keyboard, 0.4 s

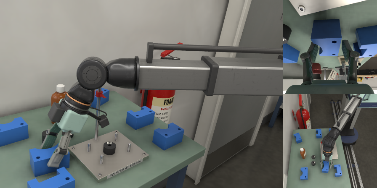R -170 430 528, -37 90 -23, 53 0 -85, 57. Camera 472, 5 42 91, 99 -13 0

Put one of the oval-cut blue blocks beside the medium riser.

> d1 x29
